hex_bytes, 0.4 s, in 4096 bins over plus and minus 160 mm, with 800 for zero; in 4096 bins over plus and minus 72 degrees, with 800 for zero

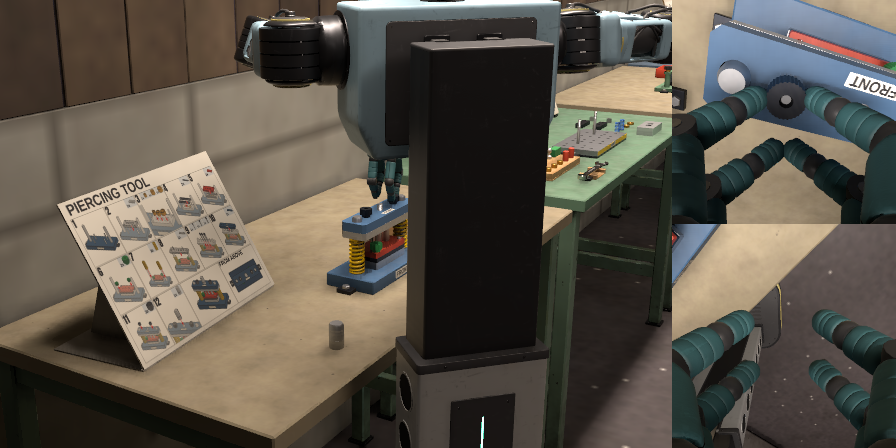R 317 366 1794, 0 100 0, 97 0 25, 34, tips 19 -25 131, 19 25 131, -19 25 131, -19 -25 131. L 98 508 1826, -1 100 -1, -28 -1 -96, 20, tips 19 19 131, 19 -17 131, -19 -7 127, -19 7 127. Base. Camera 665, 0 30 95, 100 1 0

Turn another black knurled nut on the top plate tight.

804801802800800800B1A80080080080080080080080080080080080082B8757D8803804452BED80085580F80079D80F8007B880380084A804800800800
